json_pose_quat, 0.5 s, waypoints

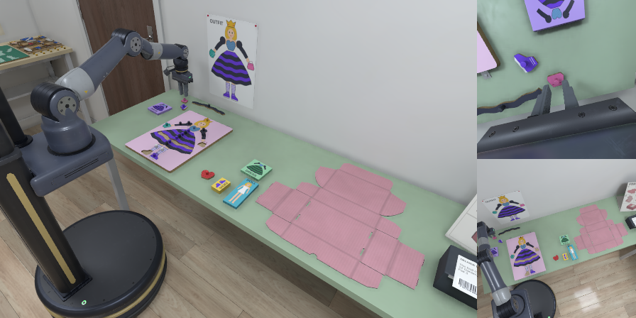R 718 94 51, 0 0 -100, -1 100 0, 24. Base. Camera -288 -1034 763, 63 47 -61, 61 -79 2
{"arm": {"position": [0.718, 0.094, 0.051], "rotation": [0.000, 0.006, -1.000, -0.002], "gripper": 0.024}, "base": [0.000, 0.000, 0.000]}

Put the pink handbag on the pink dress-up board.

{"arm": {"position": [0.718, 0.093, 0.022], "rotation": [0.001, 0.006, -1.000, -0.002]}}
